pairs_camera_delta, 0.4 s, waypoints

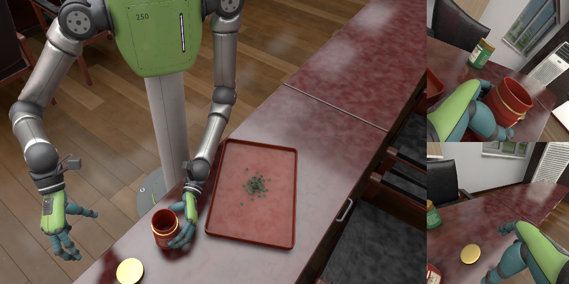R -329 237 796, 45 64 62, -16 74 -65, 96, tips 15 -10 124, 24 103 125, 6 104 125, -10 41 66, -21 39 60. L -144 268 931, -79 59 -17, -58 -62 53, 76, tips 17 0 124, 21 -90 125, 4 -91 125, -13 -91 121, -27 -87 109. Camera 1696, 0 -65 -76

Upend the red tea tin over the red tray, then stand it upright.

R: grip=-1 thumb thumb_x=+0 thumb_y=+0 thumb_z=+0 index index_x=+0 index_y=+0 index_z=+0 middle middle_x=+0 middle_y=+0 middle_z=+0 little little_x=+0 little_y=+0 little_z=+0 | L: position x=+0 y=+0 z=+0 rotation rx=+0.0 ry=-0.1 rz=+0.0 grip=+20 thumb thumb_x=-2 thumb_y=+11 thumb_z=+0 index index_x=+0 index_y=-14 index_z=+0 middle middle_x=+0 middle_y=-14 middle_z=+0 ring ring_x=+0 ring_y=-14 ring_z=+0 little little_x=-1 little_y=-16 little_z=-7
